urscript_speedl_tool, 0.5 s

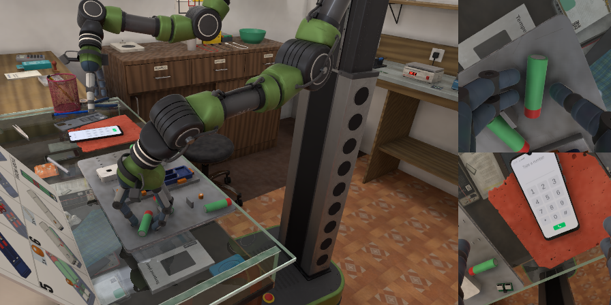R -382 354 964, -2 100 -2, -17 2 99, 126, tips 0 -75 146, 12 74 147, -12 74 147. L -153 462 549, 0 100 0, -100 0 0, 29, tips 0 23 145, 12 -23 146, -12 -23 146. Base. Camera 488, 2 47 88, 100 -5 0

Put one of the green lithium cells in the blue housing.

speedl(in_tool([0.000, 0.000, 0.000, 0.00, 0.00, 0.00]), a=5) # right
rq_move(0) # right
set_thumb([0.000, 0.000, 0.000]) # right
set_index([0.000, 0.000, 0.000]) # right
set_middle([0.000, 0.000, 0.000]) # right
speedl(in_tool([0.000, 0.001, -0.002, 0.00, 0.00, 0.00]), a=5) # left
rq_move(225) # left
set_thumb([0.000, -0.014, 0.000]) # left
set_index([0.000, 0.013, 0.000]) # left
set_middle([0.000, 0.013, 0.000]) # left
set_base([0.000, 0.000, 0.000])
